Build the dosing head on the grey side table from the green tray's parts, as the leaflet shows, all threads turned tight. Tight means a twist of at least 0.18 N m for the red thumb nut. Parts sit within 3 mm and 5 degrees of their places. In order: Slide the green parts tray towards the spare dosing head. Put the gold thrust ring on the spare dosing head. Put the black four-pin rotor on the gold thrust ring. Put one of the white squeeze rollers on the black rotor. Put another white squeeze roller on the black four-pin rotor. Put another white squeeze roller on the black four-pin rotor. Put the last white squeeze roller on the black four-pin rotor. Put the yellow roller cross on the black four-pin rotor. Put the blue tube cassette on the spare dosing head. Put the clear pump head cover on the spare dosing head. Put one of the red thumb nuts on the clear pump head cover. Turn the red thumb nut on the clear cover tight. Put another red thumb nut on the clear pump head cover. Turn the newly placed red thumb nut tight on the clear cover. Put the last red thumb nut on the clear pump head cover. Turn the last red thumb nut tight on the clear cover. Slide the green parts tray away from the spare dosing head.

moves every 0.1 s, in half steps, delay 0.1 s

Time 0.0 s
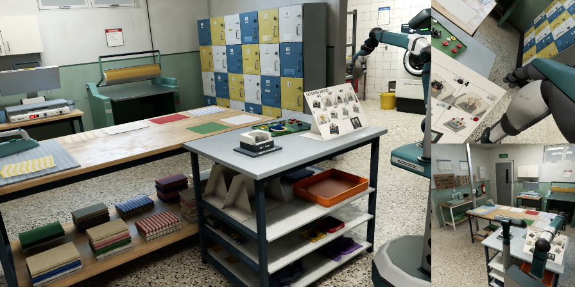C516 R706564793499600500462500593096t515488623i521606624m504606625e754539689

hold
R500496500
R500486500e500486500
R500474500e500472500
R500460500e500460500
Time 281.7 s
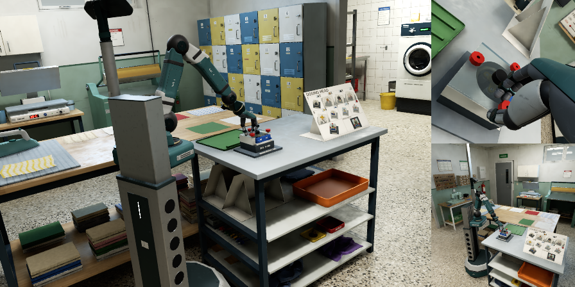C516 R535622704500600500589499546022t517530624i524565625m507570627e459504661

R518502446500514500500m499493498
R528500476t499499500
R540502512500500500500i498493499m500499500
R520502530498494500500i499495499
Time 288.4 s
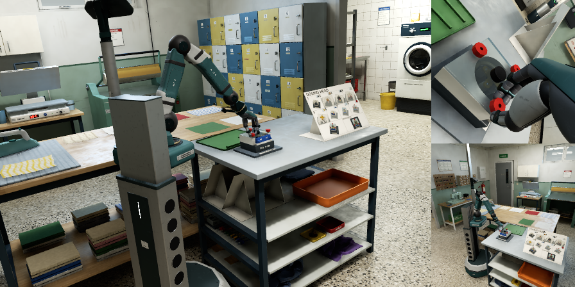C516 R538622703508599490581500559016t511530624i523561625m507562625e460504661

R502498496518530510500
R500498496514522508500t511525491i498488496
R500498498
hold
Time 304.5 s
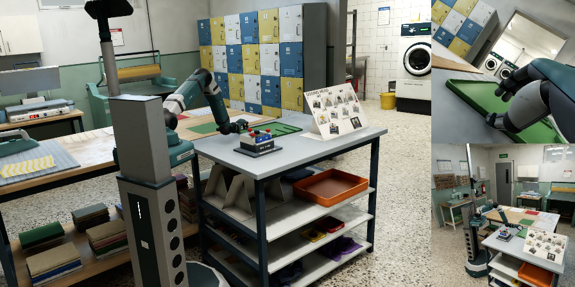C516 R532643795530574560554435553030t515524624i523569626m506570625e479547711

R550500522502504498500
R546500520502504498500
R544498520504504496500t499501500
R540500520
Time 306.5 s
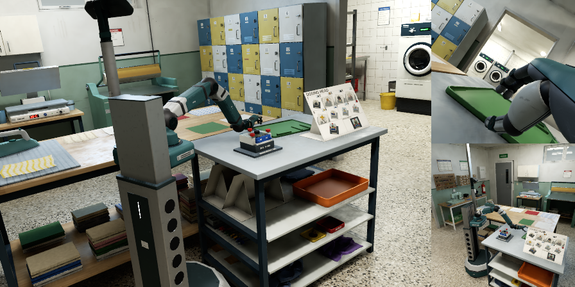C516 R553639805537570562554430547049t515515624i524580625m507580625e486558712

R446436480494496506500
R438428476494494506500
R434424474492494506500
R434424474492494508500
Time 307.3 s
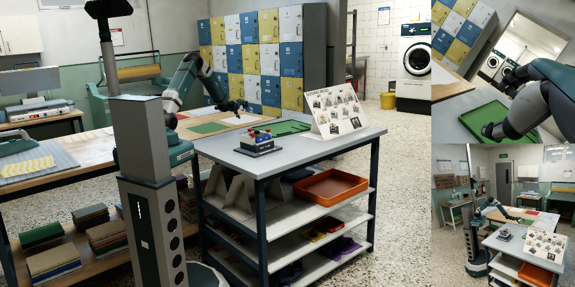C516 R529611795526578557556440557062t515508624i524586626m507586625e470525699

R468462486496498504500
R476470490496498504500
R486484494
hold
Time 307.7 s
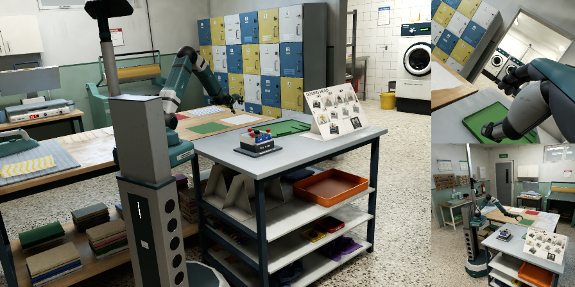C516 R523604792523580555556442560062t515508624i524586626m507586625e464517692

hold
hold
hold
hold
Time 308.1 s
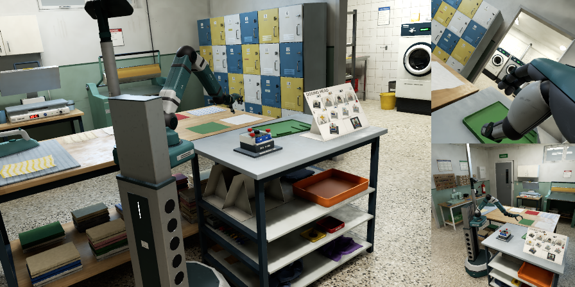C516 R523604792523580555556443560062t515508624i524586626m507586625e464517691

hold
hold
hold
hold
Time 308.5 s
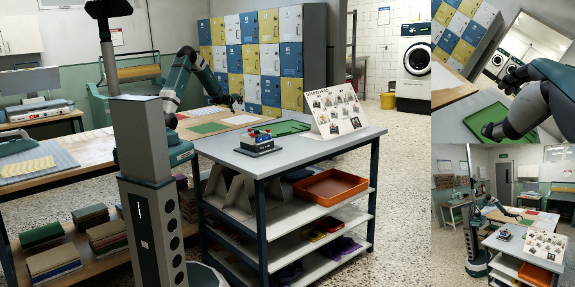C516 R523604792523580555556443560062t515508624i524586626m507586625e464517691

hold
hold
hold
hold
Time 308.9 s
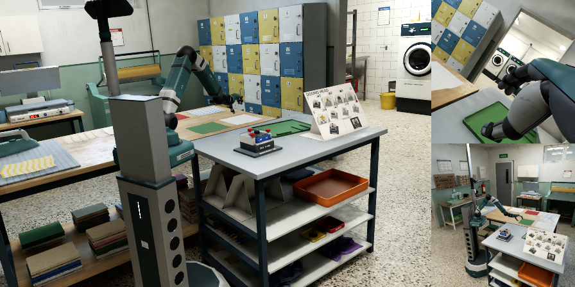C516 R523604792523580555556443560062t515508624i524586626m507586625e464517691

done
